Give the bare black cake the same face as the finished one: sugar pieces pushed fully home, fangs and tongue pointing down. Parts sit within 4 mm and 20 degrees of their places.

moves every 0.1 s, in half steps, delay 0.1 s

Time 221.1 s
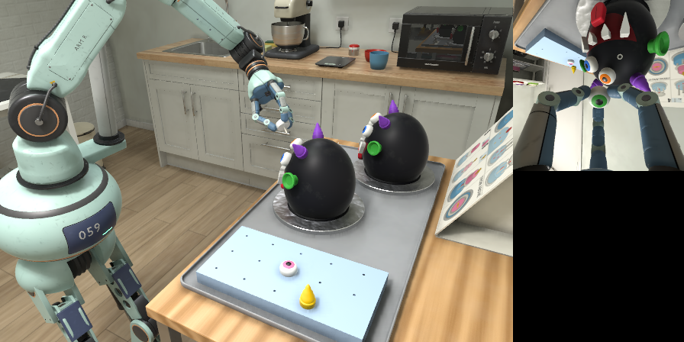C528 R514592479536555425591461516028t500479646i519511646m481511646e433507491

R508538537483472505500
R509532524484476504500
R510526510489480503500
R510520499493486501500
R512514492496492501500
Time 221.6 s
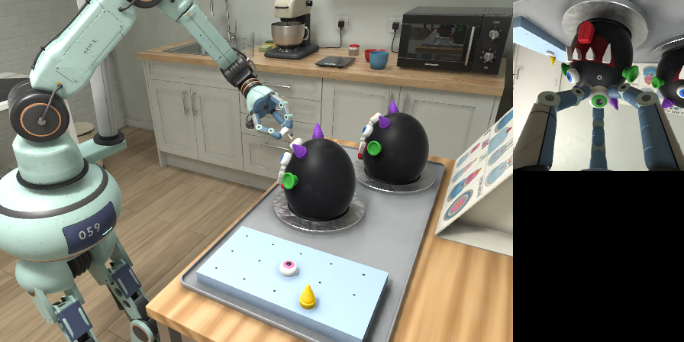C528 R517600486551545427586469541028t500479646i519511646m481511646e436512496

R510512488
R507506490
hold
hold
hold
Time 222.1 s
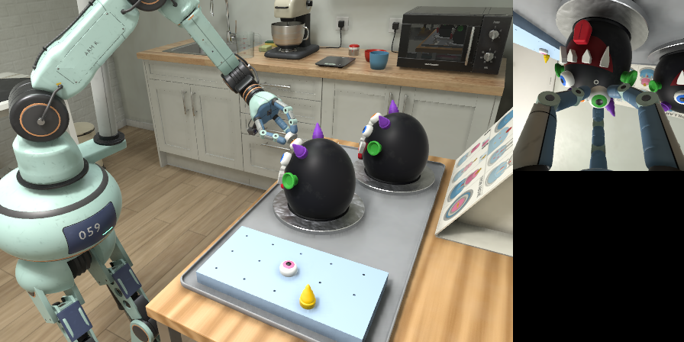C528 R519602485553544428585469543028t500479646i519511646m481511646e437513496

R499504493
R499510487499502499500
R502510487
R503508489
R504506490
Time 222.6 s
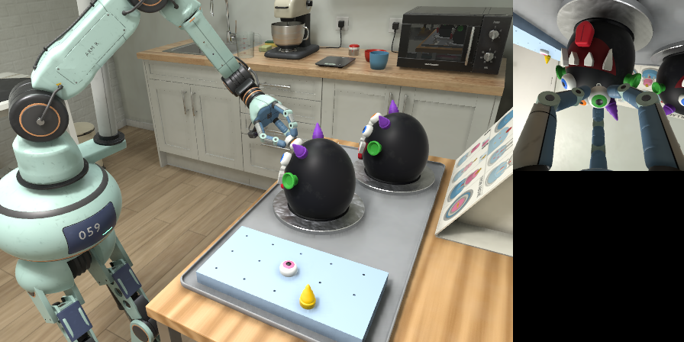C528 R519604482552544427585469543028t500479646i519511646m481511646e438514495

R504506490
R506504492
R506506492499500501500
R507506490
R509508486
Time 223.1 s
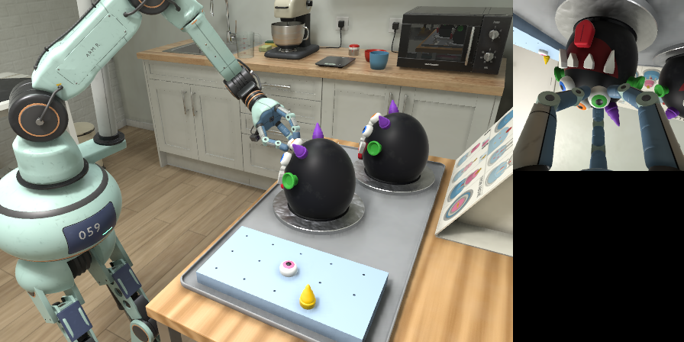C528 R521605480552543427585470543028t500479646i519511646m481511646e440515494

R510508485
R509508486
R506506489
R504506490
R506506489
